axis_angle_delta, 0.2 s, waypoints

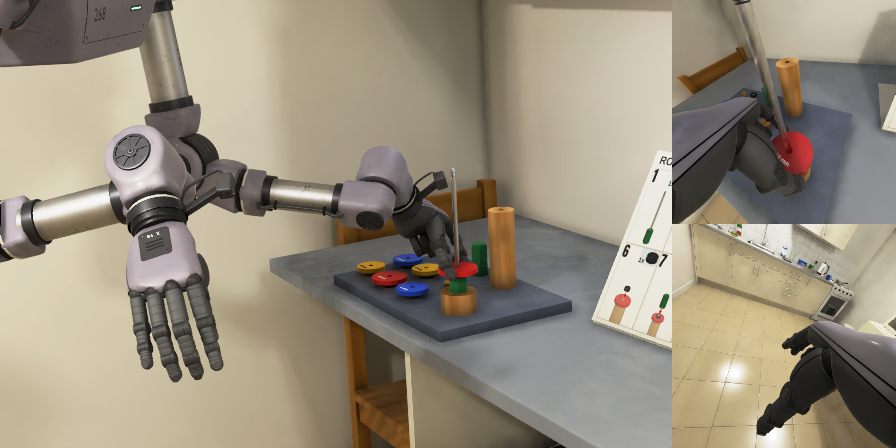R 307 -393 229, 24 -2 -97, 28 -96 9, 96, tips 15 -12 123, 26 105 124, 5 106 125, -16 106 122, -40 102 103. L 477 348 97, 39 -7 -92, -6 -100 5, 45, tips 15 -6 124, 24 -86 126, 5 -45 62, -12 -43 56, -28 -40 51. Base. Camera 702 -1442 623, -22 95 -24, 97 21 -7

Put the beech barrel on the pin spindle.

right position: 0.0 0.0 0.0
left position: 0.0 0.0 0.0; gripper: 4.7; thumb: 0.0 0.1 0.0; index: 0.0 -0.1 0.0; middle: 0.0 0.2 0.7; ring: 0.0 0.3 0.6; little: 0.0 0.1 0.4
base: 0.0 0.0 0.0
